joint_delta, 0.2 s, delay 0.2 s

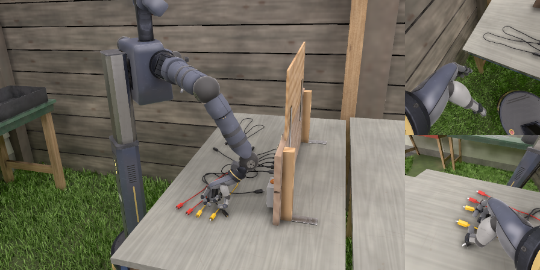R joints 65 90 -131 78 106 -71 -141, 53 -631 27, -36 -34 -87, -65 76 -2, 13, tips 17 27 106, 18 67 108, 6 43 74, -10 40 66, -21 39 59. L joints 28 91 -47 124 78 -50 50, 390 330 192, -27 -33 -90, -95 -9 31, 96, tips 15 12 123, 21 -106 124, 4 -106 125, -13 -107 122, -28 -104 102. Torso joints 783. Base. Camera -478 -1726 828, 38 84 -38, 90 -43 -5

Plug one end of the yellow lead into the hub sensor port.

R469472480453546535459501t500500500i500500499m500500500r500500500l500500499 L500499500500499498501500 B500500500
